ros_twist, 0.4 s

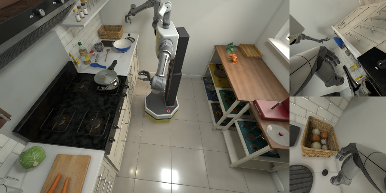R 434 -837 1129, 0 0 -100, 71 -71 0, 65, tips 12 10 134, 25 92 136, 7 92 135, -11 44 72. L 326 229 1013, 98 -17 0, 17 98 0, 46, tips 13 -19 134, 25 -82 135, 7 -82 135, -12 -83 131. Base. Camera 334 1274 1935, -4 -64 -77, -100 7 -1

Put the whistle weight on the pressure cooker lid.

right_twist: {linear: {x: 0.015, y: -0.052, z: -0.188}, angular: {x: 0.00, y: 0.00, z: 0.00}}
right_gripper: {position: 0.061}
right_thumb: {thumb_x: 0.001, thumb_y: 0.005, thumb_z: 0.000}
right_index: {index_x: 0.000, index_y: -0.003, index_z: 0.000}
right_middle: {middle_x: 0.000, middle_y: -0.004, middle_z: 0.000}
right_ring: {ring_x: 0.001, ring_y: 0.000, ring_z: 0.000}
left_twist: {linear: {x: 0.000, y: 0.000, z: 0.000}, angular: {x: 0.00, y: 0.00, z: 0.00}}
left_gripper: {position: 0.046}
left_thumb: {thumb_x: 0.000, thumb_y: 0.000, thumb_z: 0.000}
left_index: {index_x: 0.000, index_y: 0.000, index_z: 0.000}
left_middle: {middle_x: 0.000, middle_y: 0.000, middle_z: 0.000}
left_ring: {ring_x: 0.000, ring_y: 0.000, ring_z: 0.000}
cmd_vel: {linear: {x: 0.000, y: 0.000}, angular: {z: 0.000}}
